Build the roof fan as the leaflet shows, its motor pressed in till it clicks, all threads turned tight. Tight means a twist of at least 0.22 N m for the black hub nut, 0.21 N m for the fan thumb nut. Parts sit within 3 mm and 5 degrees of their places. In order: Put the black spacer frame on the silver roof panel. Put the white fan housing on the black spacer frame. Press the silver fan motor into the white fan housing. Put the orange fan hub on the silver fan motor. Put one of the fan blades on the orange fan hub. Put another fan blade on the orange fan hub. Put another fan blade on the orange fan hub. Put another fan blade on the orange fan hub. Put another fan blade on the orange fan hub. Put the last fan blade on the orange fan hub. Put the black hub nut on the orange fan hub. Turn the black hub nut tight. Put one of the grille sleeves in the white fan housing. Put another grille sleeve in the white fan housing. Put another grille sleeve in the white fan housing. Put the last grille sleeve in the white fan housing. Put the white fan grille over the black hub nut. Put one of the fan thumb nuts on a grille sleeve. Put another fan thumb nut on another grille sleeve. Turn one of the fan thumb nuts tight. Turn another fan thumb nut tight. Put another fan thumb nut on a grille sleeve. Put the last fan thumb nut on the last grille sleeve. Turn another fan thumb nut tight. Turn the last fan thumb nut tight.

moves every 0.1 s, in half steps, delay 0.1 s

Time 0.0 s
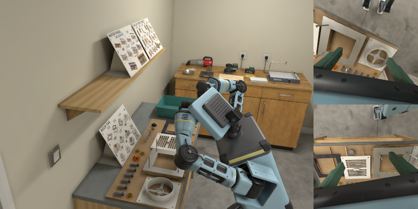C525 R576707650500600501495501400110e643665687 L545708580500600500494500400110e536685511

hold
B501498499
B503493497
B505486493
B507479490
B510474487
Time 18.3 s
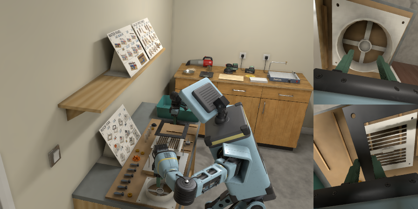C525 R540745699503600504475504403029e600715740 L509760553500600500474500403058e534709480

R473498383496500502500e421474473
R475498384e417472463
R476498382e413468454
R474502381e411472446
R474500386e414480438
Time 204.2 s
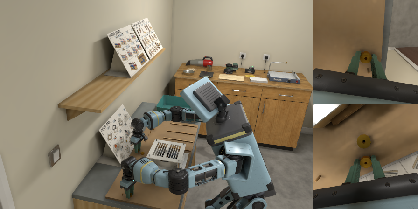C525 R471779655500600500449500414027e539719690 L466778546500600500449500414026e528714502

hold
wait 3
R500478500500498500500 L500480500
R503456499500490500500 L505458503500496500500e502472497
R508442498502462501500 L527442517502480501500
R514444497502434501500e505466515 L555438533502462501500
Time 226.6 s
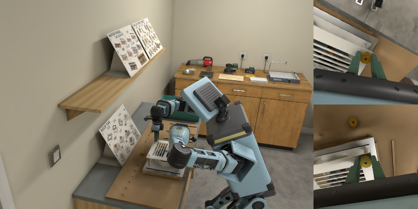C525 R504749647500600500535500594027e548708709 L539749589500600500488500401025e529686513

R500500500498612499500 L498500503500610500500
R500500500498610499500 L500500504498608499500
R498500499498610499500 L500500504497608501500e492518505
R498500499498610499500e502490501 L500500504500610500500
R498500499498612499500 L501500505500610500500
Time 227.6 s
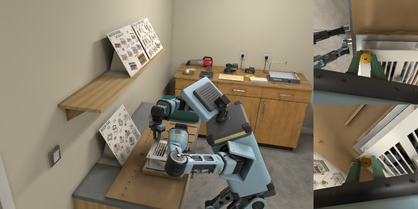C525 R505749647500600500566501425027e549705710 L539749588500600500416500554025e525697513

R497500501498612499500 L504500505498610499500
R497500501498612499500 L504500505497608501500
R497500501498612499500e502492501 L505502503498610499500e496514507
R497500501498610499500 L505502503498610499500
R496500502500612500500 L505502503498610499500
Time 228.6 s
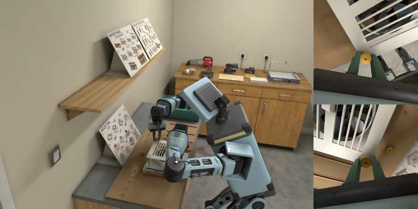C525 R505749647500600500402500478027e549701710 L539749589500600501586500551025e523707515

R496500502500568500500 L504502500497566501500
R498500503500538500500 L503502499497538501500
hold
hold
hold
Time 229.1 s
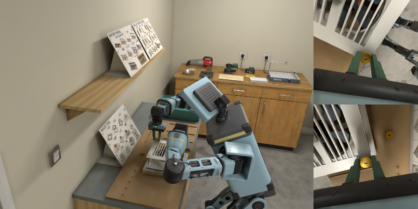C525 R505749647500600500404500529027e549701710 L539749589500600501600500502025e523709515

R500500500 L500500500500500500500
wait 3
R499500502500474500510 L502500501498474499510
R499500502500446500508 L502500501498446499500
R499500502500420500500 L502502501500420500500
R499500502501400503500e500504500 L500500500500402500500e501484494
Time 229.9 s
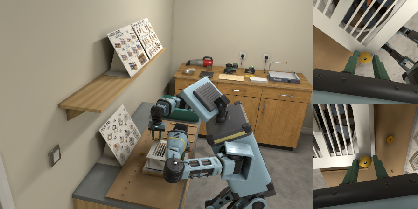C525 R504749647500600500400500503035e549702710 L539749589500600500596500528035e523709516

R500500500501390503500 L501500498500392500500
R500500500502388501500 L500500500502390501500
R500500500502390501500e498506499 L500500500502392501500e503482495
R500500500502390501500 L500500500501392498500
R500500500502388501500 L500500500501390498500
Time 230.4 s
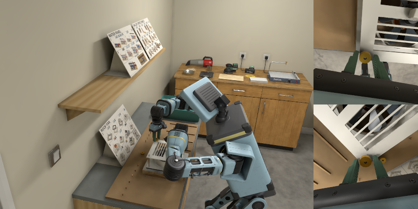C525 R504749648499600500444500417035e549704710 L539749589500600500529500596035e524705515

R500500500500388500500e498504499 L500500500500390500500e504480498
R500500500500390500500 L500500500500392500500
R500500500501390503500 L500498500502392501500
R501502498501388503500e500504500 L500500500502390501500e502480497
R500500500502388501500 L500500500500390500500
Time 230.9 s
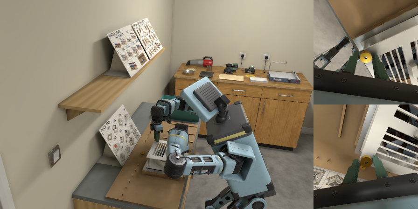C525 R504749648499600500543500410035e549706710 L539749589500600500433500575035e524701514

R500500500502388501500 L500500500501392498500e505478499
R500500500500390500500 L500500500503392499500
R500500500502390501500 L498500499500390500500
R500502500502390501500e500502500 L500500500500392500500e504480500
R500500500501388503500 L500500500502392501500
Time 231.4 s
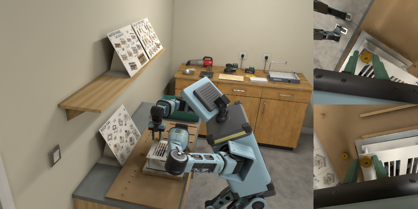C525 R504749647500600500600500491035e548707709 L539749589500600500402500482035e526695514

R500498500499388502500 L500498500502390501500e507476500
R500500500500390500500 L500500500501390498500
R500500500502390501500e500500500 L500500500503392499500e507478500
R500500500501388503500 L500500500502392501500
R500500500501388503500 L500500500502390501500
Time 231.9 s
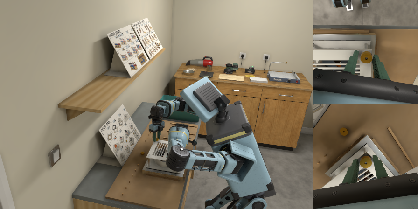C525 R504749647500600500559500581035e548708709 L539749589500600500463500407035e527689514

R500502500502390501500e500502500 L500500500503390499500e509478501
R500500500500390500500 L500500500501392498500
R500500500500390500500 L500498500501392498500e511472502
R500500500501392503500 L500500500502394501500
R500500500501408503500e500500500 L498500499502412501500
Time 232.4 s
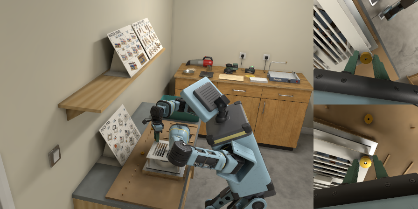C525 R504749648500600500461500592035e548709709 L539749589500600500560500420035e529683514

R500500500500432500500 L500500500502434501500
R500500500500464500500 L500500500500464500500
R500500500500488500500 L500500500500488500500
hold
R500500500
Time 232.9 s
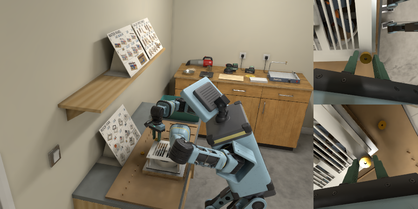C525 R504749648500600500427500568035e548709709 L539749589500600500587500450035e531680514

R500500500500504500465 L500500500500506500465
R500500500500526500500 L500500500500526500500
R500500500500552500500 L500500500500550500500
R499500502498580499500e502494501 L500500500498578499500e494516499
R499500502498600499500 L499500502498598499500
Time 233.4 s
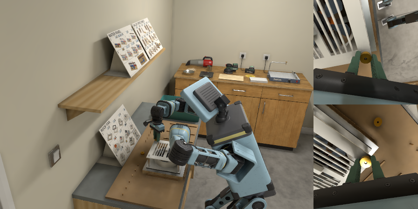C525 R504749647499600500447500585025e548709709 L539749589500600500571500429026e530681514

R499500502499610497500 L501500503500606500500
R499500502499612497500 L501500503500608500500e492522498
R500500500498610499500 L501500503497610501500
R500500500498610499500e502490501 L501500503497610501500
R500500500498612499500 L501500503498610499500
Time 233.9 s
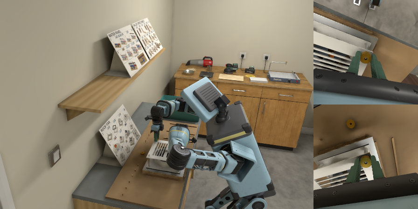C525 R504749647499600500544500590025e548709709 L539749589500600500479500402025e528687513

R500500500498612499500 L501500503498610499500
R500500500498612499500 L501500503498610499500e493520503
R500500500498610499500e500494500 L501500503498608499500
R498500499497610498500 L501500503499608502500
R498500499497610498500 L501500503499610502500
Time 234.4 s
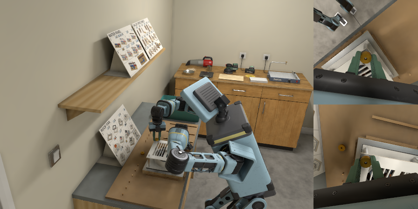C525 R505749648499600501600501508025e548707710 L539749589500600500406500466025e526693513

R497500501498612499500e502494501 L501500503499610502500e494516506
R497500501498612499500 L502500504499610502500
R497500501498612499500 L502500504497610501500
R497500501497612498500e500496500 L502500504498610499500
R497500501497612498500 L502500504500610500500e496516502
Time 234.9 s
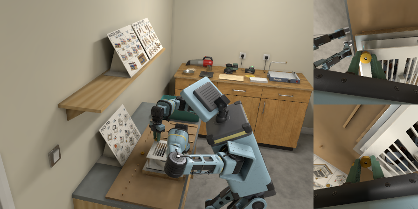C525 R505749647499600501558501418025e549706710 L539749589500600500422500563025e525699514

R497500501498612499500 L502500504500610500500
R497500501498612499500 L502500504498610499500
R497500501498610499500e502492501 L503500502498610499500e497514505
R497500501498610499500 L503500502498610499500
R497500501497612501500 L503502502498608499500
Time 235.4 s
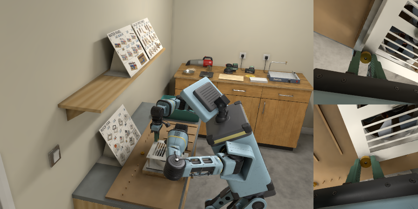C525 R505749647500600501460501408025e549704710 L539749589500600500513500599025e524703514

R496500502497612501500e504494505 L503502502498608499500
R496500502498612499500 L503502502498610499500
R496500502498612499500 L503502502498610499500e497514505
R496500502498608499500 L503502502497606501500
R496500502500590500500e503488502 L503502502497590501500
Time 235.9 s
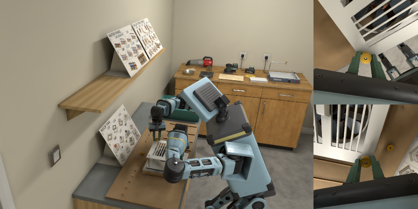C525 R505749647500600500401500488025e549703710 L539749589500600501591500542025e523708515

R498500503500568500500 L503502502498568499500
R498500503500538500500 L503500502500538500500
R498500503500514500500
hold
hold
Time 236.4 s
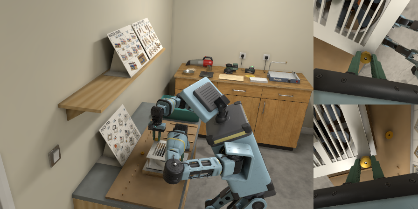C525 R505749647500600500404500529025e549701710 L539749589500600500600500502025e523710516

R500500500 L500500500
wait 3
R499500502500476500510 L502500501500476500510
R499500502500448500500 L503500502500448500500
R499500502500424500500 L502500501500420500500
R499500502501406503500e500504500 L500500500500400500500e501486498
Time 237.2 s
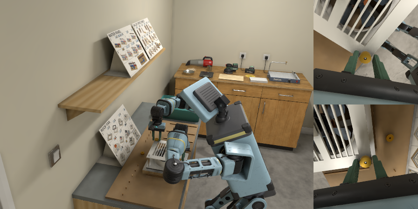C525 R504749647500600500401500512035e549702710 L539749589500600500598500520035e523710516

R500500500501398503500 L500500500500392500500
R500500500502396501500 L500500500502390501500e503480495
R500502500502394501500 L499500502502390501500
R500500500500396500500e498506499 L498500499501390498500
R500500500500396500500 L500502500501392498500e503482495
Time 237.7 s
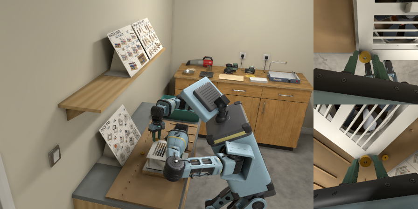C525 R504749648499600500431500427035e549704710 L539749589499600500538500593035e523706515

R500498500501396503500 L500500500502392501500
R500500500501396503500 L500498500500390500500
R500502500502396501500e498502499 L500498500500390500500e504482498
R500500500502396501500 L500500500500390500500
R500498500502396501500 L500500500502390501500
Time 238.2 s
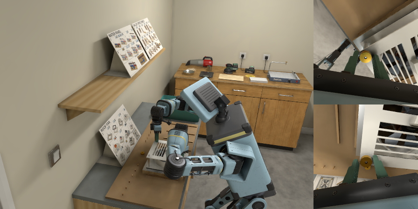C525 R504750648500600500521500402035e549705710 L539749589500600500441500581035e524701514

R500502500502396501500e500504500 L500500500503390499500e503478495
R500502500500396500500 L500500500501392498500
R500500500500396500500 L500500500500392500500
R500500500501396503500e500502500 L500500500500390500500e505480499
R500500500501394503500 L500500500502390501500
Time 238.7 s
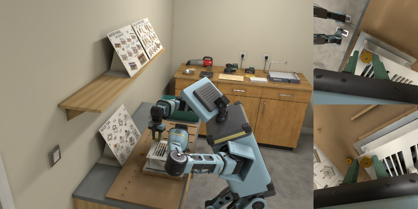C525 R504749648500600500592500462035e549707710 L539749589500600500400500492035e525696514

R500500500502396501500 L500500500502390501500
R500500500502396501500 L500500500503390499500e507480497
R500500500501396503500 L498500499503390499500
R500500500499396502500e500500500 L500498500501392498500e508474498
R500500500500396500500 L500500500500392500500
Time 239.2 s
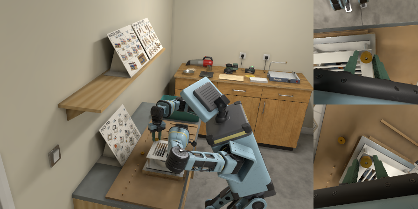C525 R504749648499600500583501555035e548708710 L539749589500600500455500411035e527691513

R500498500502396501500 L500500500502390501500
R500500500502394501500e500502500 L500500500502392501500e508478502
R501500498501394503500 L500500500501410498500
R500500500499400502500 L500498500500434500500
R500502500500416500500 L500500500502464501500
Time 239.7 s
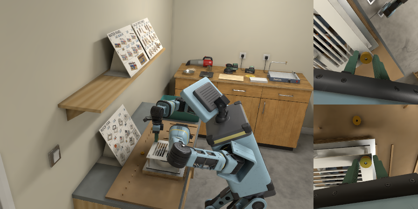C525 R504749647499600500501500600035e548709709 L539749589500600500548500412035e529685514

R500500500500436500500e500496500
R500500500500464500500
L500500500500500500500
hold
hold
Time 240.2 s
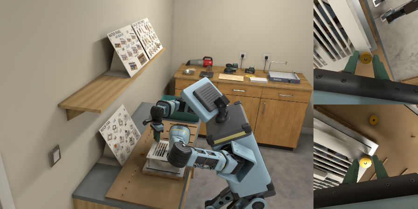C525 R504749647500600500454500589035e548709709 L539749589500600500561500421035e529684514

R500500500500524500465 L500500500498524499465
R500500500500552500500 L500500500498552499500e496508502
R500500500500578500500 L500500500500576500500
R499500502500596500500 L499500502500594500500
R499500502501604498500 L499500502500602500500e494520499
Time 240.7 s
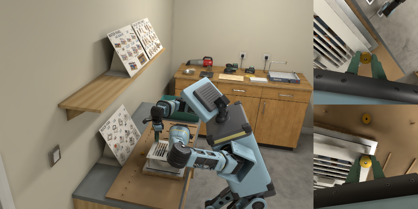C525 R504749647500600500487500599026e548709709 L539749589500600500532500405027e528686514

R499500502499606497500e502490501 L499500502500604500500
R500500500498606499500 L499500502500604500500
R500500500500606500500 L498500503500606500500
R500500500500606500500 L498500503497606501500
R500500500498604499500e500494500 L500500504499604502500e493516503
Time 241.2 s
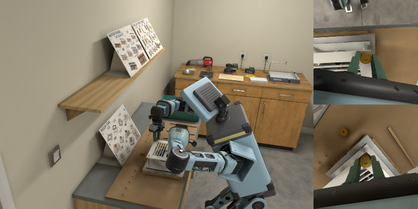C525 R504749647499600500575500566026e548708710 L539749589500600500440500420027e527692513

R498500499498604499500 L500500504500604500500
R498500499498602499500 L500500504500600500500
R497500501498582499500 L501500505500582500500
R497500501498562499500 L501500505500562500500
R497500501498552499500e500494500 L501500505500554500500e501506503
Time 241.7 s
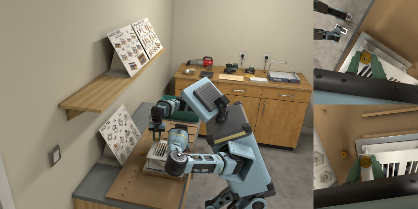C525 R505750647499600500598501482026e549707710 L539749588500600499400500497027e525697514

R497500501498550499500 L501500505500552500500
R497500501498550499500 L501500505501552498500
R497500501498550499500 L502500504501550498500
R497500501500550500500 L502500504501550498500
R497500501500548500500 L502500504500548500500
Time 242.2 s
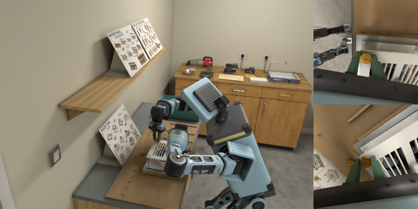C525 R505750647500600500580500439026e549707710 L539749588500600499410500544027e525699514

R497500501500536500500 L502500504500538500500e499500502
R497500501500524500500e502494501 L504500505501526498500
R497500501499518502500 L504500505501518498500
R497500501499516502500 L504500505501518498500
R497500501500516500500 L504500505501518498500
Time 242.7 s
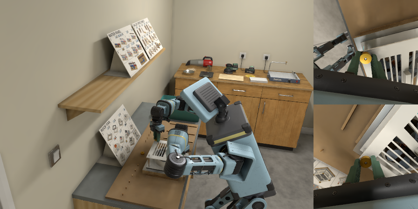C525 R505750647500600500558500419026e549706710 L539749588500600499428500569027e525700514

R497500501498518499500 L504500505501518498500
R497500501497518501500 L504500505501518498500
R497500501499518502500 L504500505501518498500
R500500500500496500500 L500500500500494500500
hold
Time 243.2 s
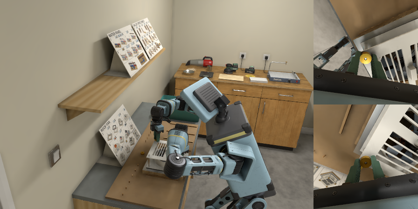C525 R505750647500600500546500411026e549706710 L539749589500600500440500580027e524701514

hold
hold
hold
L500500500500520500500
L500500500500540500500
L500500500500548500500
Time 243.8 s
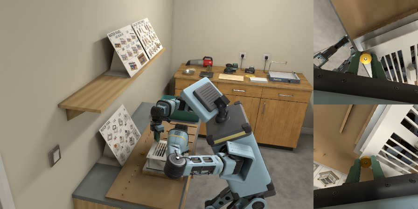C525 R505750647500600500550500413026e549706710 L539749589500600500439500580027e524701514

L500500500500548500500
L500500500500492500500
hold
hold
hold
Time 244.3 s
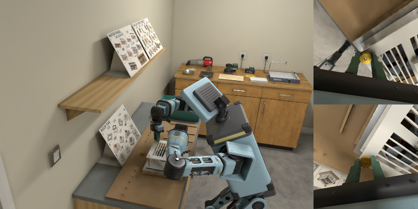C525 R505750647500600500550500413026e549706710 L539749589500600500451500587027e524703514

hold
R500500500500504500500 L500500500500504500500
R500500500500508500500 L500500500500508500500
R500500500500512500500 L500500500500512500500
R500500500500512500500 L500500500500512500500
hold
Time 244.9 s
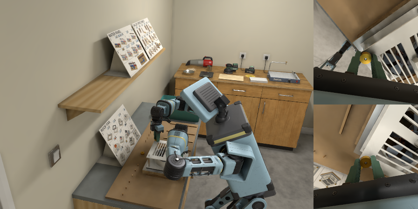C525 R505750647500600500546500411026e549706710 L539749589500600500455500589027e524703514

hold
R500500500500504500517 L500500500500502500516
hold
L500500500500502500500
hold
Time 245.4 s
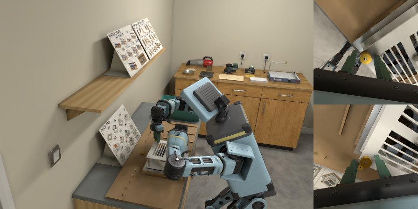C525 R505750647500600500543500410043e549706710 L539749589500600500457500590043e524703514

hold
hold
R500480500 L500480500
R500460507500502500500 L498462496500496500500
R498460538500512500500 L489456477500472500500e514468473
R493476576500524500500 L477464453500446500500
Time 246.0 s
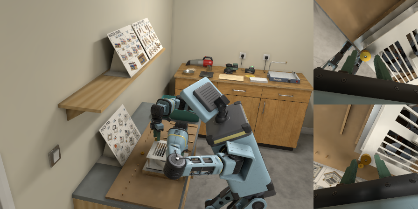C525 R505745648500600500543500410043e549704710 L538745588500600500456500590043e524701514

R491494602500532500500 L466478437500426500500
R490512616500536500500e550508561 L461492429500418500500
R490526620498538499500e550508556 L461498427500414500500
R490530620500538500500 L462498425500414500500
R492534620501538498500 L463500426500414500500
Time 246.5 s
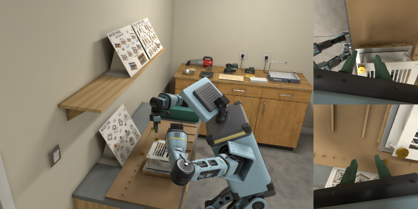C525 R502745674500600500515500401043e560705723 L530740572500600500410500544043e533698497

R491534619500538500500 L463500426500414500500e544500443
R491532619502536501500 L462498425500414500500
R491532619502536501500 L462496425500414500500
R491534619500538500500 L463500426500414500500
R490532616500538500500 L462500428500416500500
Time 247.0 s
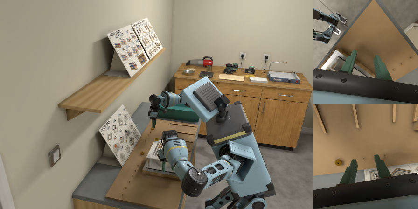C525 R500754706500600500480500402043e571710733 L520740552500600500406500465043e545699481

R491530610502536501500e517504510 L465498431498420499500
R492528601502532501500 L469498439498428499500
R494520578502524501500 L477498453499444502500
R496514552500516500500 L484500469499462502500e516496489
R497506524 L492500483499482502500
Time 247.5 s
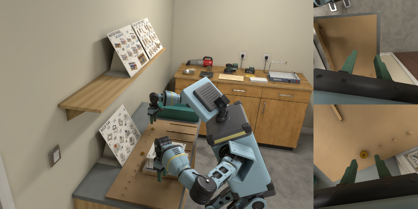C525 R497762734500600500451500413043e574712735 L511739536501600500450501413043e553702474

R499502506
R498498499502500501500 L500498500500500500500
R500500500
R500504500
R499520497
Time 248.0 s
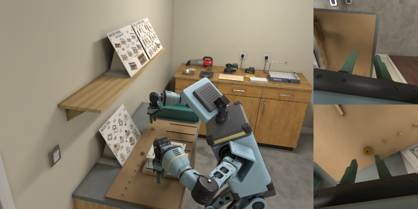C525 R497762737500600500448500414043e574713735 L510739534500600500458500409043e554701473

R499538495
R500554493501498498500
R497560493e498516496
R498554496502498501500
R500540500
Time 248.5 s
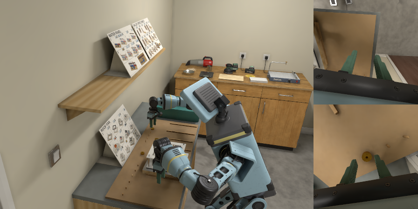C525 R497773735501600500449501414043e573717735 L510739534500600500457500410043e554701473

R502524501 L500502500
hold
hold
R500498500500500500460
R500500500500500500460
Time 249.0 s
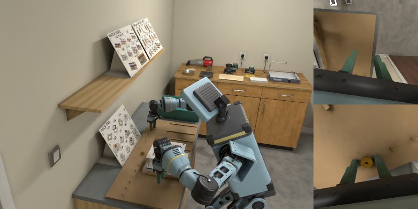C525 R497779735500600501449501414043e574719735 L510739534500600500457500410043e554701473

R500500500500500500464
hold
hold
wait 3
R501480498 L490500520
R502462497500494500500 L480500544500502500500
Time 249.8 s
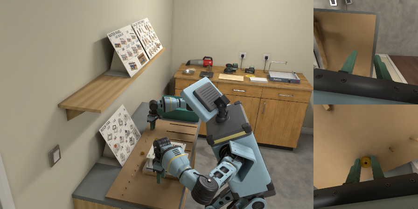C525 R497779735500600501449501414025e574719735 L510739534500600500457500410043e554701473

R508452486500470500500 L468502572
R518454474500444500500 L458504592500504500500
R522462464500426500500 L452502605
R526474462501418498500e517486510 L451502611500504500500
R527478460501414498500e515486509 L449504614
